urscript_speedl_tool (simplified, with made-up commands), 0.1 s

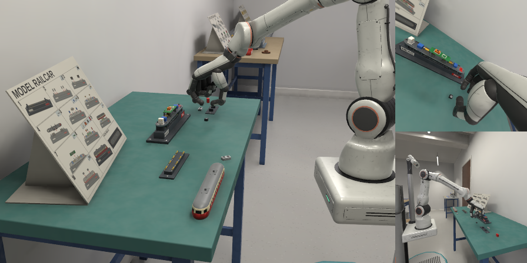R 37 434 1479, 0 100 1, -92 0 39, 11, tips 24 43 154, 25 90 157, 9 62 105, -14 57 93, -30 55 84. Base. Camera 485, 0 34 94, 100 0 0

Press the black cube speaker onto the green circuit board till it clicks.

speedl(in_tool([0.041, 0.000, 0.067, 0.00, 0.00, -0.09]), a=5)
rq_move(235)
set_thumb([0.000, 0.000, 0.000])
set_index([0.000, 0.000, 0.000])
set_middle([0.000, 0.000, 0.000])
set_ring([0.000, 0.000, 0.000])
set_little([0.000, 0.000, 0.000])
set_base([0.000, 0.000, 0.00])
